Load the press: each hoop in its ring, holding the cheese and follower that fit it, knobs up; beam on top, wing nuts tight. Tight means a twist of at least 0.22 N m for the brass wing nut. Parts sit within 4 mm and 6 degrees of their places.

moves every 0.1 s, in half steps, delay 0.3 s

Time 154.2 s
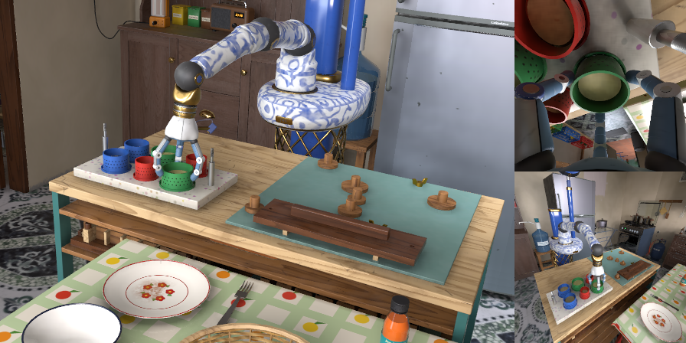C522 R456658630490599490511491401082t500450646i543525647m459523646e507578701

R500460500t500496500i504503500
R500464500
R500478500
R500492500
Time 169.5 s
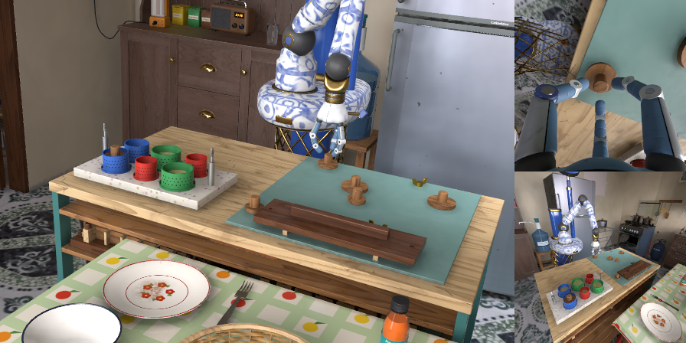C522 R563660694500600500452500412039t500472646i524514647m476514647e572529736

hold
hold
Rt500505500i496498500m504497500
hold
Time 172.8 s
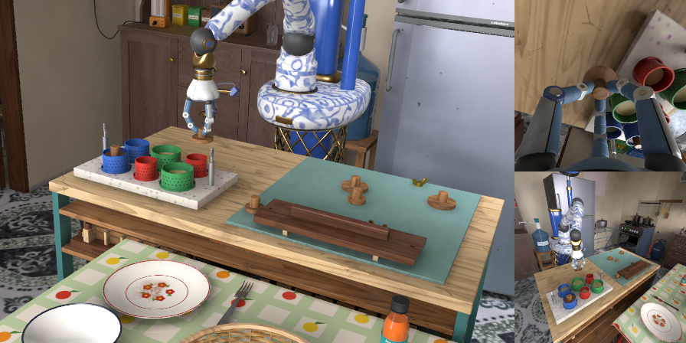C522 R464644680501600501448501415021t500481646i516509646m485508646e524537717

R390484483
R401494485
R417506488499502503500
R440516490
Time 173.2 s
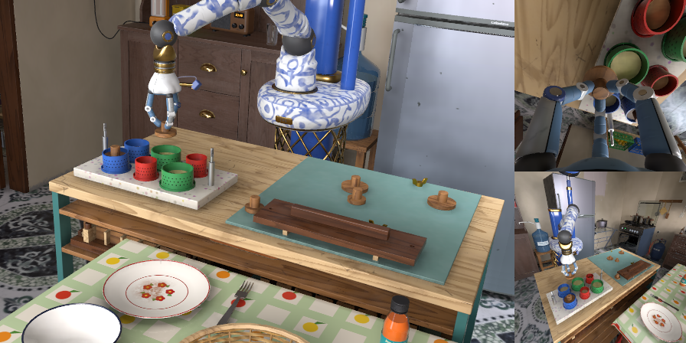C522 R438640676501600501446501416021t500481646i516509646m485508646e506549714

R467524493
R486522497
R496512498
R499504498498500501500
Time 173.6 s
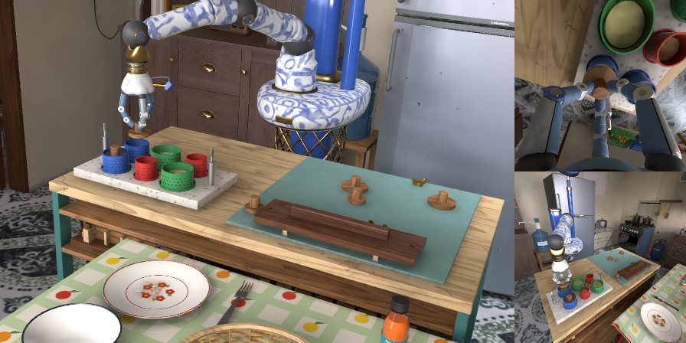C522 R422642673501600501446501416021t500481646i516509646m485508646e490564716

hold
hold
hold
hold
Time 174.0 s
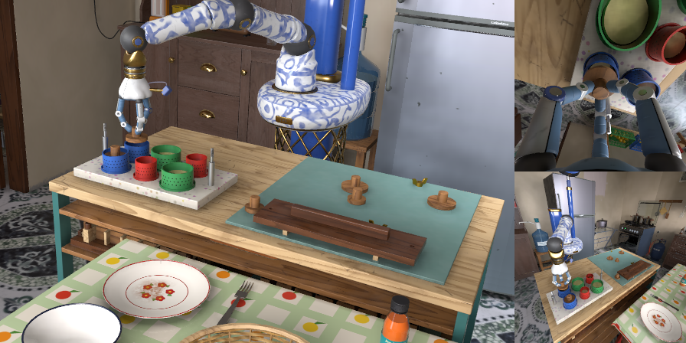C522 R421645673500600501446501416021t500481646i516509646m485508646e488567716

hold
R501514497
R501528497
R501532497i489492494m512494493
R500528500501500497500
R500516500
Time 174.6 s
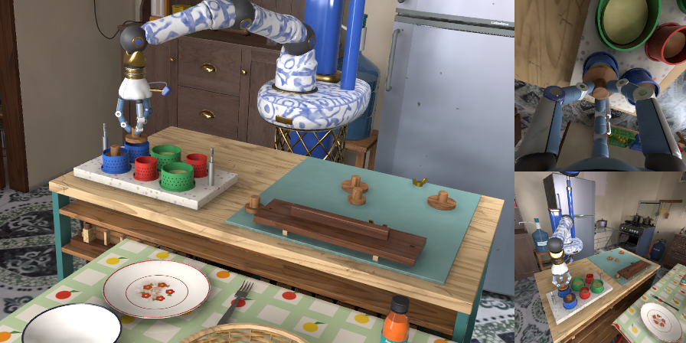C522 R421646673500600500446500416021t500481646i516509646m485508646e488567716

R500506500500500500500
hold
hold
Rt500507497i491495496m508496496
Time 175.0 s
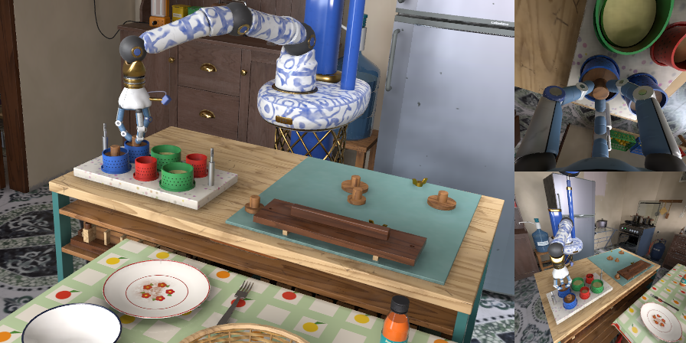C522 R421652673501600501446501416021t500481646i517509646m485509646e487571715

Rt500502499i497498499m503498499
Rt500499500i501500500m499500500
Rt500499500i501500500m499501500
Rt500498500i502501500m499501500
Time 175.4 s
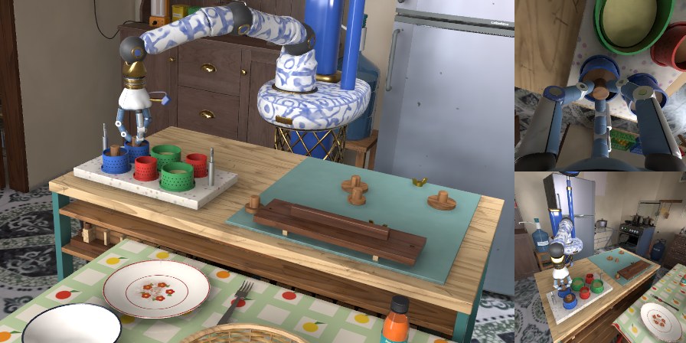C522 R421652673501600501446501416021t500481646i517509646m485509646e487571715

Rt500498500i502501500m498501500
Rt500494500i505503500m495503500
Ri505503500m494504500
Ri504503500
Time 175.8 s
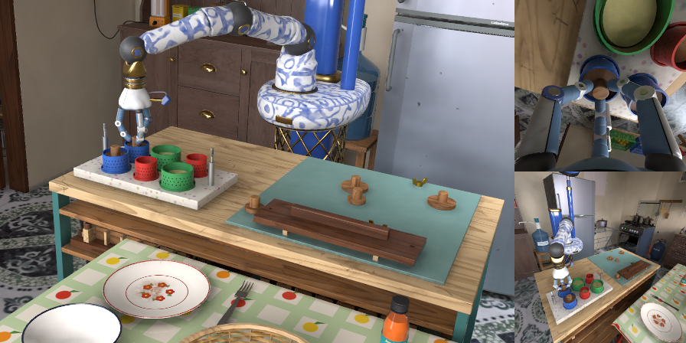C522 R421652673501600501446501416025t500479646i519510647m483510646e487571715

Rt500498500m496502500
R500496500
R500476500e506494498
R503452501
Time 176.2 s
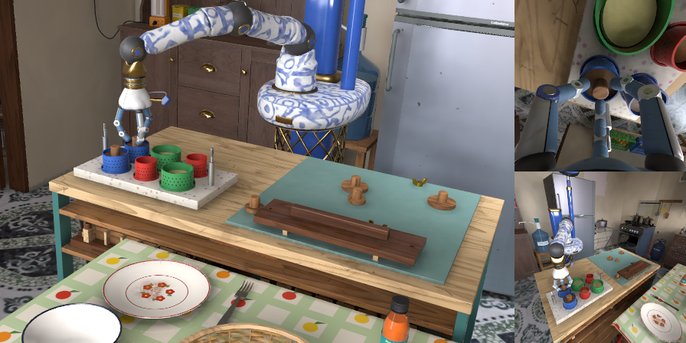C522 R421652673501600501446501416036t500474646i523512647m478513646e487571715

R521432498
R544426494500498500500
R581448489
R613478485500498500500
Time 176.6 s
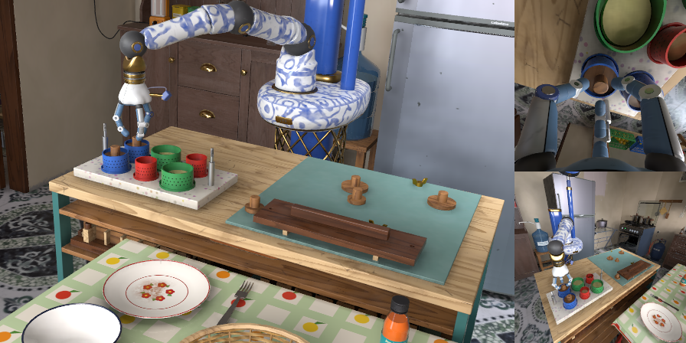C522 R421647673501600501446501416039t500473646i524513647m476514646e488568715

R627500484e602436487
R629510483502498499500
R629516483502498499500
R627516484502498499500
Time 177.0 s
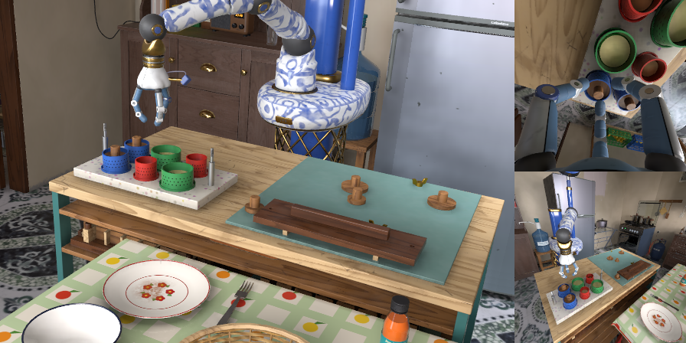C522 R438636670500600500447500415039t500473646i524513647m476514646e503552714

R627516484502498499500
R628516482502496499500e578478505
R628516482e577484506
R626516483500498500500e572486510
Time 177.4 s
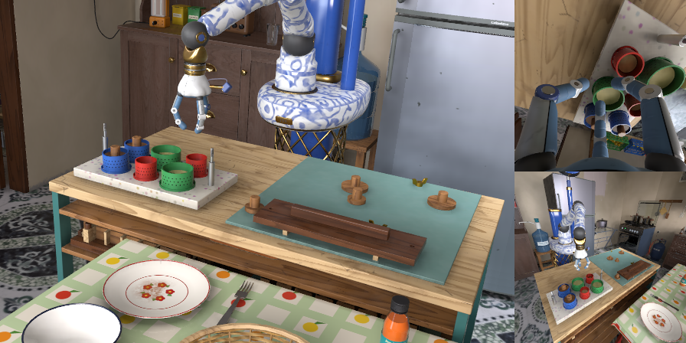C522 R466639667500600500448500415039t500473646i524513647m476514646e523542713

R626516483500498500500e568490512
R626516483e567496510
R626516483500498500500
R626516483
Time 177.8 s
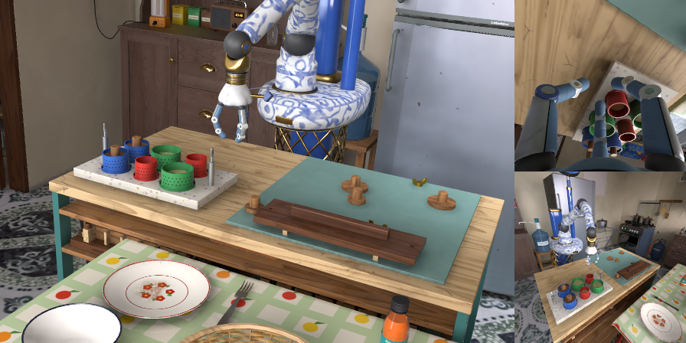C522 R495643663500600500450500414039t500473646i524513647m476514646e540538715

R627516484500498500500
R629516483501496497500
R626516483e562518509
R623516482500498500500
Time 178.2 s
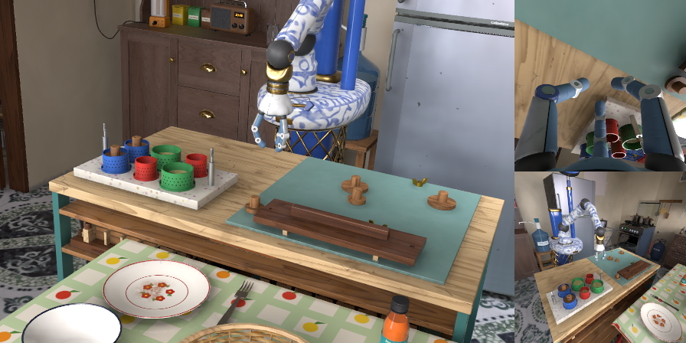C522 R523646659499600500451500413039t500473646i524513647m476514646e555537718

R621516483
R615516485499498498500
R599516486499498498500
R579518488
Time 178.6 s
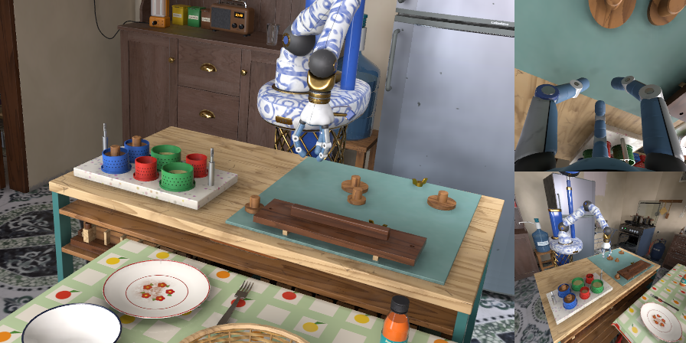C522 R551650656500600501453500412039t500473646i524513647m476514646e569541720

R553520493500498500500
R531520496
R515512497
R506506498
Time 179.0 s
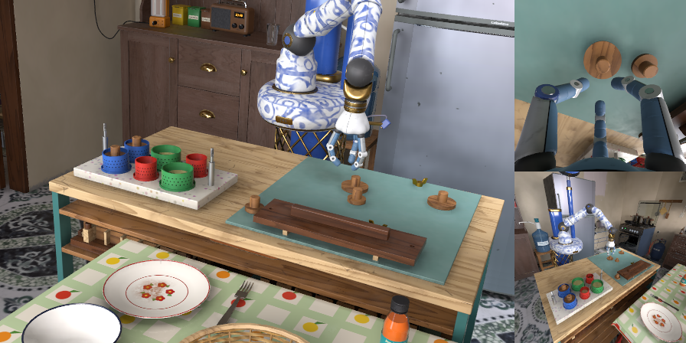C522 R573654653500600500453500412039t500473646i524513647m476514646e578547721

R503502501
hold
hold
hold
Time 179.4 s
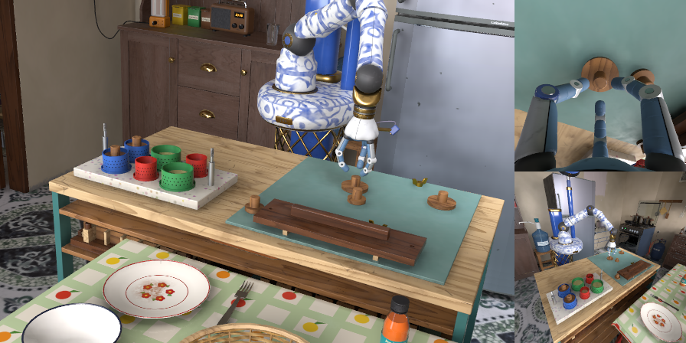C522 R578657652500600501454500411039t500473646i524513647m476514646e580550720

R498514501
R498528501497500499500
R500530500
R500524500
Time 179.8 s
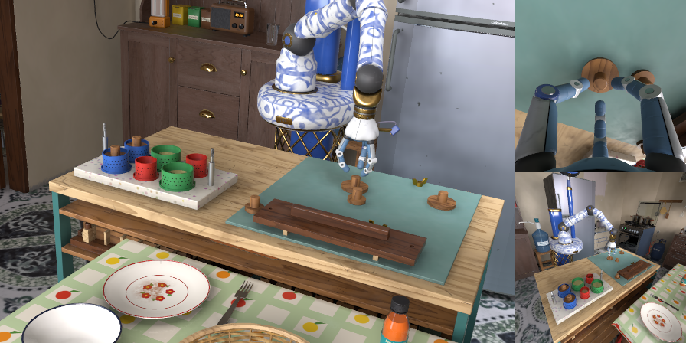C522 R578657652500600500454500411039t500473646i524513647m476514646e580550720

R500514500
hold
hold
hold
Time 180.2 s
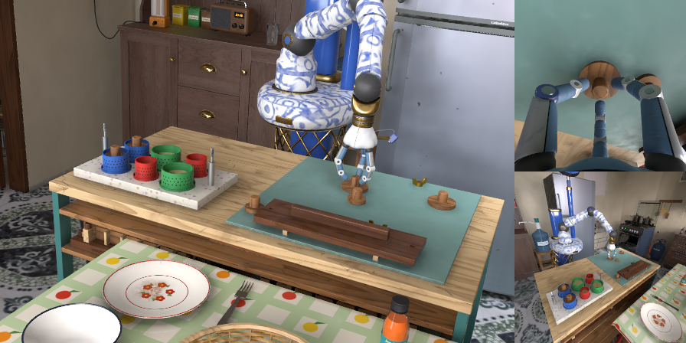C522 R578664652500600499454499411039t500473646i524513647m476514646e580552718

Rt500505500i495498500m504498500
hold
Ri495498500
Rt500505500i495497500m504498500
Rt500504500i495497500m504498500
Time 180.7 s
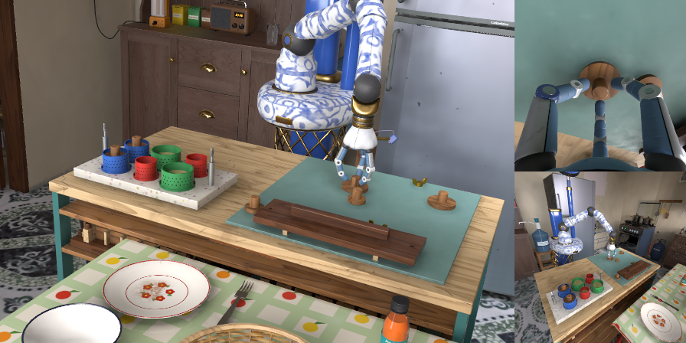C522 R578664652500600499454499411035t500475646i522513647m477513646e581553718

Rt500504500i495497500
Rt500499500i499499499m504498500
Rt500499500m504498500
Rt500502499i497497498m501499499
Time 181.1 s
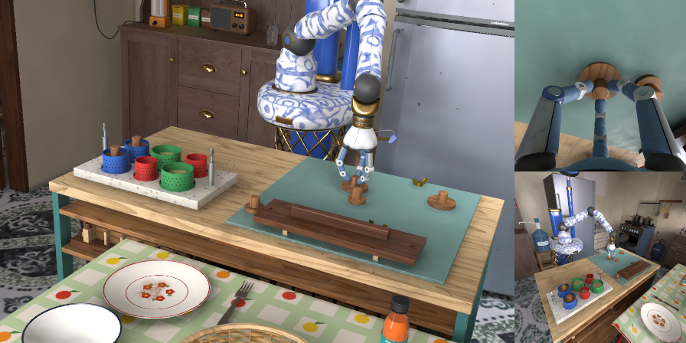C522 R578664652500600499454499411025t500480647i517510647m482511646e581553718

Rt500507498i491495497m505497497
Rt500509497i488494496m508496496
hold
R491492501i491494495
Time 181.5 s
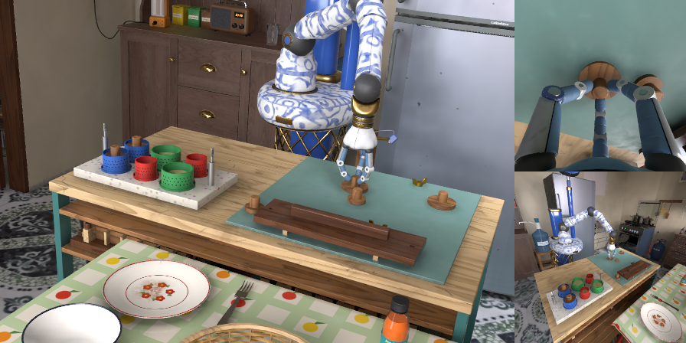C522 R578664652500600499454499411024t500479647i517510647m484509646e581553718

R478480503i491493495
R455472504e483478504
R425474507502502499500e471474500
R401476507
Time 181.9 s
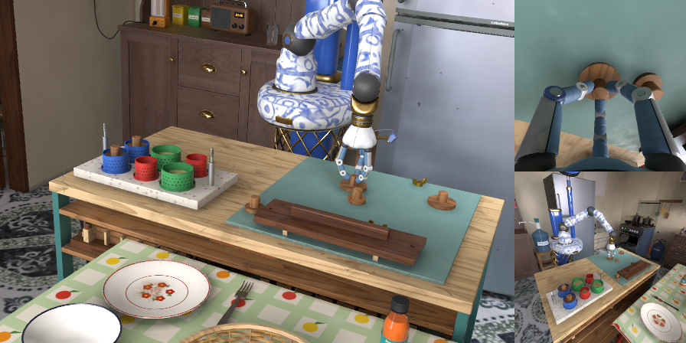C522 R577662653500600499454499411021t500481646i515510647m484509646e580552718

R385476508500502500500
R377478511
R375478512501502502500
R376478509e444486489
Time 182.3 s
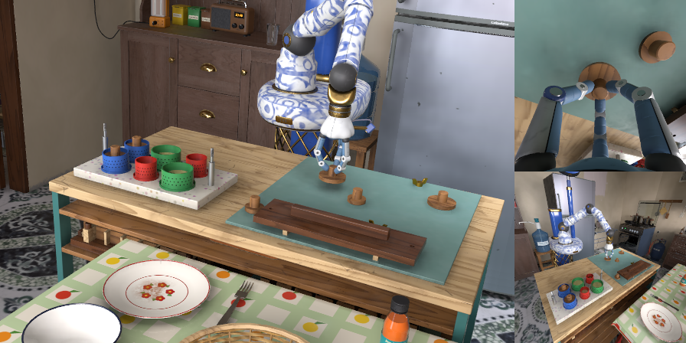C522 R559657654501600499453500412021t500481647i515509647m484509646e573546718

R376478509500502500500e443492487
R375478512
R375478512500502500500
R376478509501504502500
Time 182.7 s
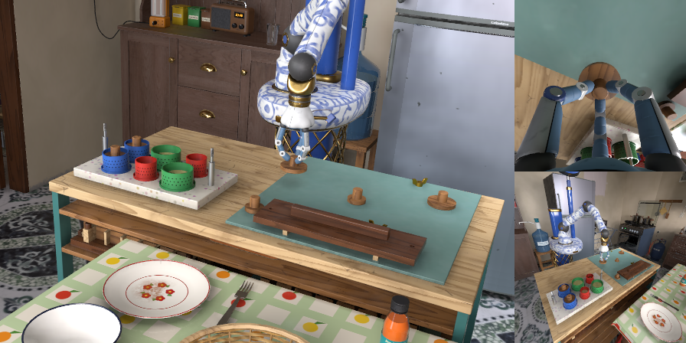C522 R531652656500600499452500412021t500481647i515509647m484509646e560541716

R376478509
R377478511500502500500
R375478512e434516489
R374478510500502500500
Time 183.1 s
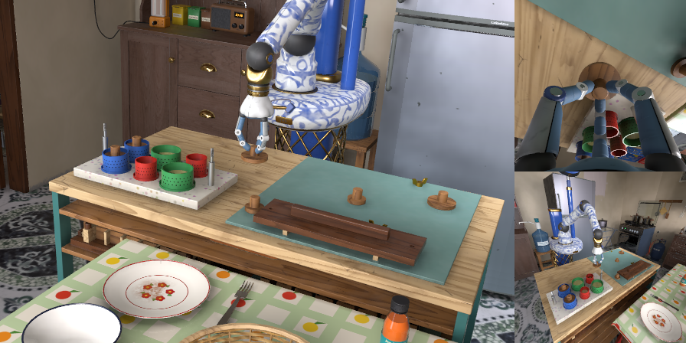C522 R503647658500600500450500413021t500481647i515509647m484509646e545540713

R376478509
R379480509499502503500
R383484509
R395490508498502501500
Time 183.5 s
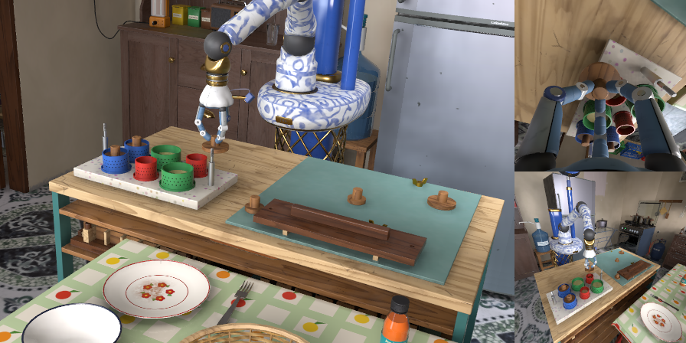C522 R475642660501600500449500414021t500481647i515509647m484509646e530544711

R411502507
R438516505t499508497i489493494m509496496
R465526502t499509496i487492493m511496495
R484522501t499508497i489493494m509497496
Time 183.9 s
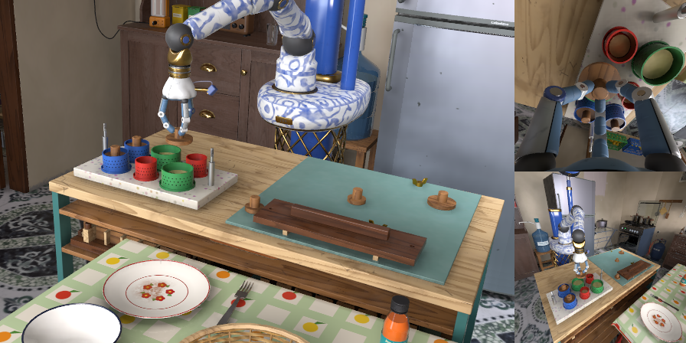C522 R451640662501600500448500414021t500481647i515509647m484509646e512551710

R494512502t499507497i490494495m508497497
Rt499507497
Rt499507497
hold
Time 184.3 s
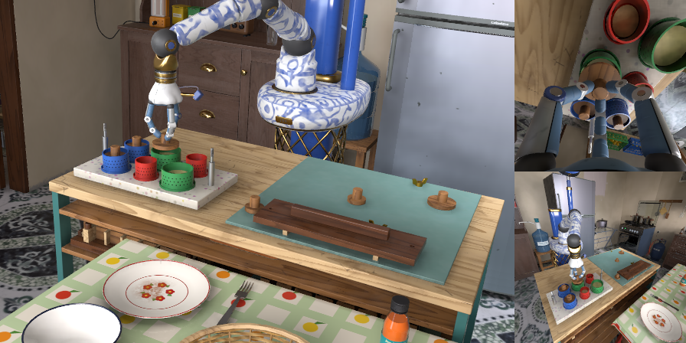C522 R443644662500600500448500414021t500481646i515510647m484510646e505557710

R500498500500502500500
hold
R500500500
hold
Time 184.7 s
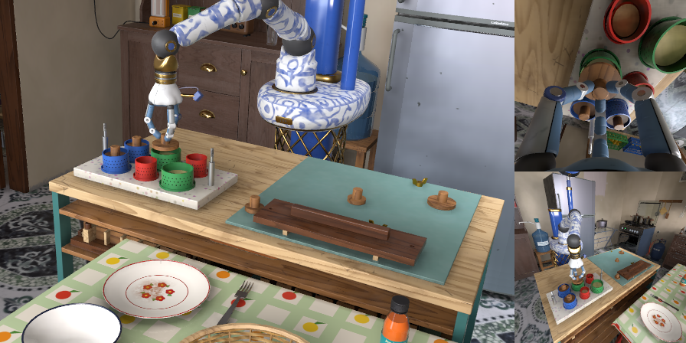C522 R444645662500600499448500415021t500481646i515510647m484510646e505557710

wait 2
R502514499
R502530499
R502532499501500497500e498522489
R500528500
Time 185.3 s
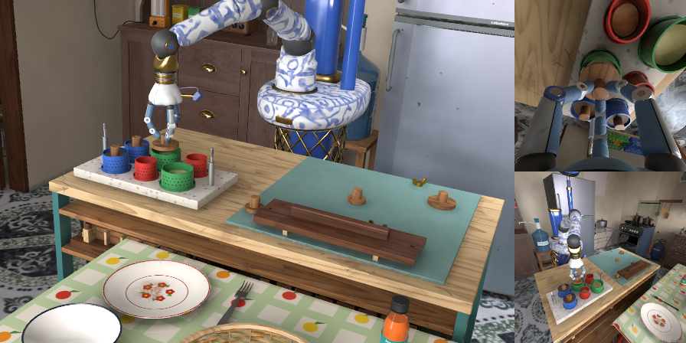C522 R444645662500600499447499415021t500481646i515510647m484510646e505557710

R500516500
hold
R500500500
hold
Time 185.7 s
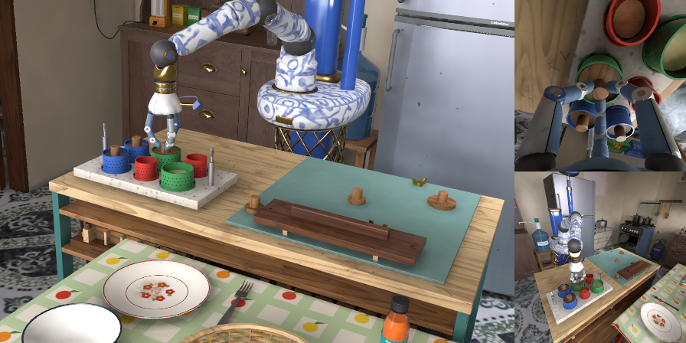C522 R444652662501600500447501415021t500481646i515510647m484510646e504561708

Rt499505498i492495496m506498497
Rt500502499i497498499m502499499
Rt500499500i501500500m499500500
Rt500499500i501501500m499501500
Rt500498500i502501500m498501500
Rt500498500i502501500m498502500
Rt500494500i506503500m495503500
Rt500494500i507503500m495503500
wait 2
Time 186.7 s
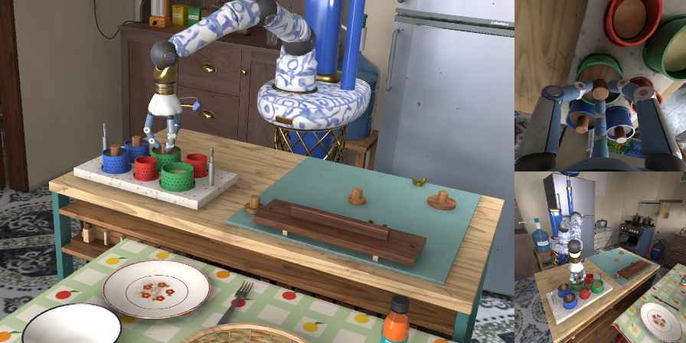C522 R444652662501600500447500415027t500478647i518511647m481511646e504561708

R500496500
R500478500
R503456501
R518436498500498500500
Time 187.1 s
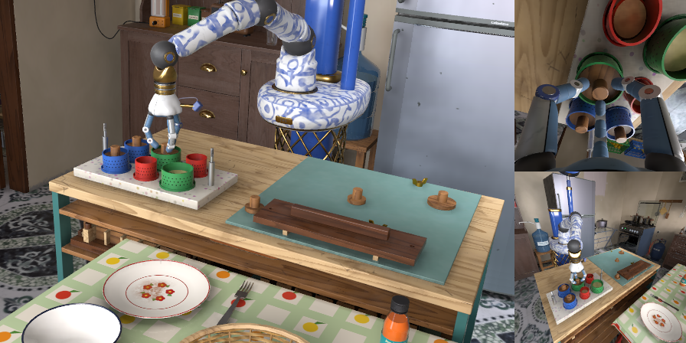C522 R444652662501600500447500415039t500473647i524514647m477514646e504561708

R538428492498498501500
R573450482497498502500
R604478476497498502500
R617502474497498502500
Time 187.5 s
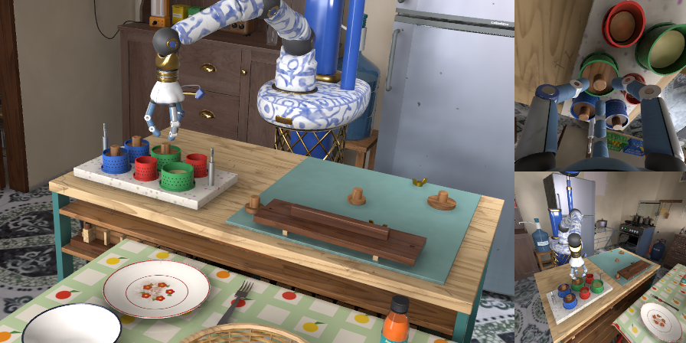C522 R446641662501600499448500415039t500473647i524514647m477514646e506556710

R617514474498496501500e581476499
R619518473498496501500
R619520473497498502500
R619520473497498502500
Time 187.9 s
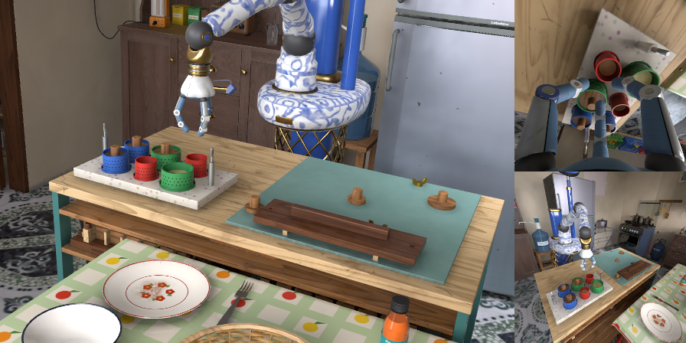C522 R469637656499600496450496414039t500473647i524514647m477514646e521545711

R619520473497496502500
R618520471496496501500
R616518472496498501500e567506503
R617518474497498502500
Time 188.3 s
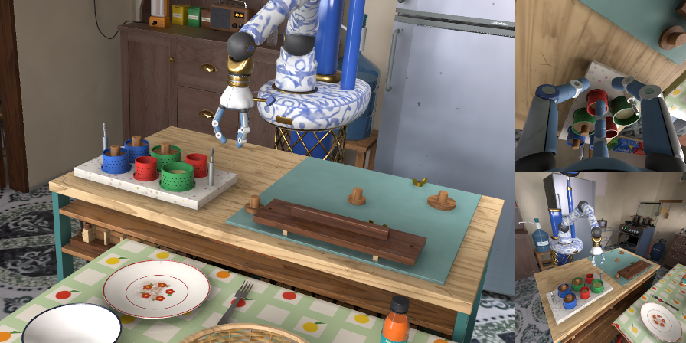C522 R495642650497600494452493413039t500473647i524514647m477514646e538542712

R617520474497496502500
R617522474497496502500
R617520474497498502500
R618518471496498501500
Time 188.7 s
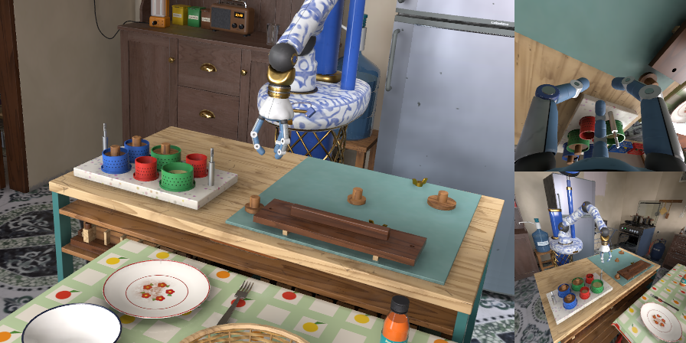C522 R522646644496599491454490412039t500473647i524514647m477514646e553542713

R616520472496496501500e561532505
R613520475495496503500
R604518476
R588514480496498501500
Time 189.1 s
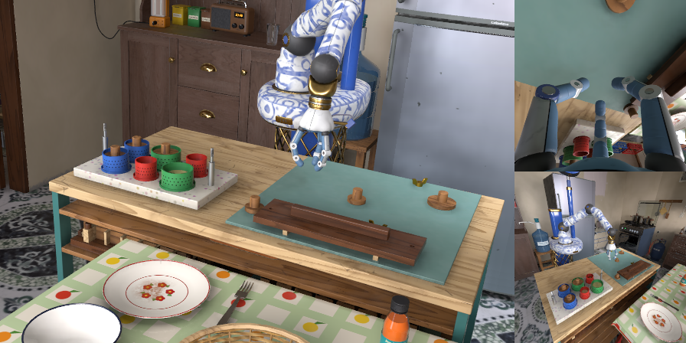C522 R548651638495599488456487411039t500473647i524514647m477514646e566547714

R573512482
R554508488
R536506493498498501500
R519502497
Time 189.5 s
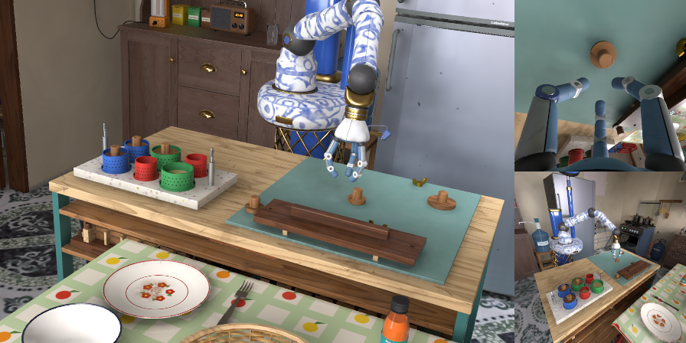C522 R570655633493599485458484411039t500473647i524514647m477514646e578555715

R508500497
hold
R500500500
hold
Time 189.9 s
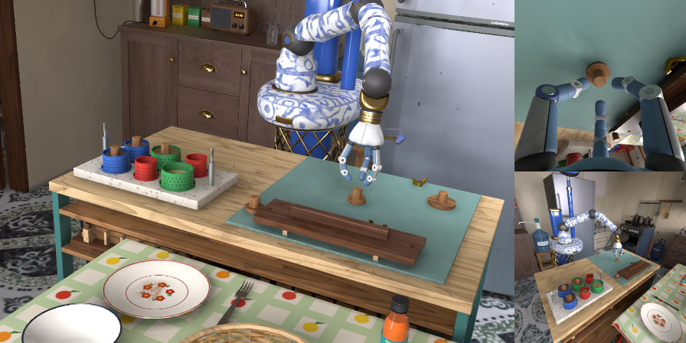C522 R577656632492599485459483411039t500473647i524514647m477514646e581559715

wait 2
R499516498
R497532499
R497534499
R499528498499502498500
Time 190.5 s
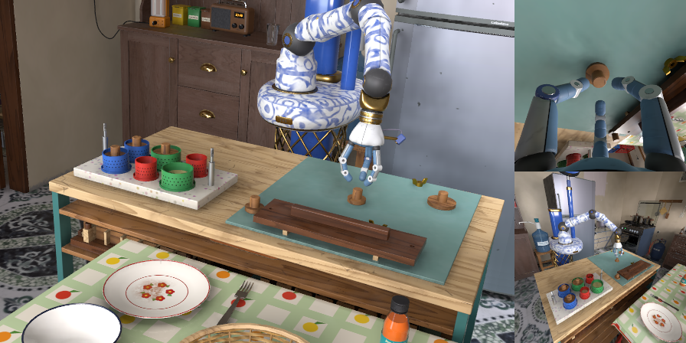C522 R577656632493599484459483411039t500473647i524514647m477514646e581559715

R499516498
hold
hold
hold
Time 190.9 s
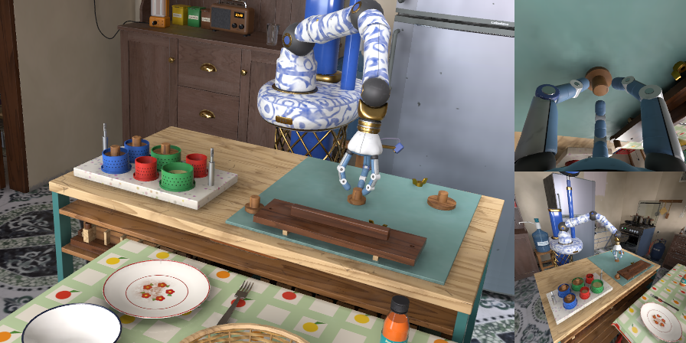C522 R577663631493599484458483411039t500473647i524514647m477514646e581563713

Rt500505500i495497499m504498500
hold
Rt500505500i495497500
Rt500505500i496497500m504498500
Rt500505500i496498500m504498500
